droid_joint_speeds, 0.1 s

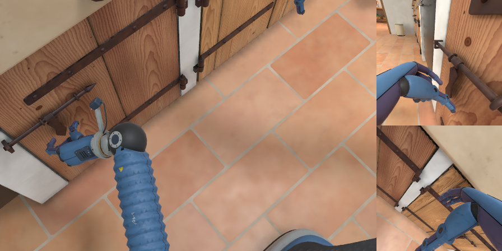R joints 43 55 -36 116 40 -77 43, 708 -348 693, 0 0 -100, 100 0 0, 116, tips 15 -27 139, 23 111 142, 6 111 142, -11 111 137. L joints 30 9 -30 79 -38 -76 140, 858 204 430, 74 0 -67, 0 -100 0, 35, tips 15 -6 144, 15 -76 142, 6 -35 80, -9 -32 71. Torso joints 220. Camera 394 182 1427, 26 -22 -94, -65 -76 0

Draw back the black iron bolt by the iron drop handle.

[0.00, 0.00, 0.00, 0.00, 0.00, 0.00, 0.00, 0.00, 0.000, 0.000, 0.000, 0.000, 0.000, 0.000, 0.000, 0.000, 0.000, 0.000, 0.000, 0.000, 0.02, -0.01, 0.00, -0.03, -0.01, 0.01, 0.00, 0.71, 0.000, 0.000, 0.000, 0.000, 0.000, 0.000, 0.000, 0.000, 0.000, 0.000, 0.000, 0.000, 0.000]
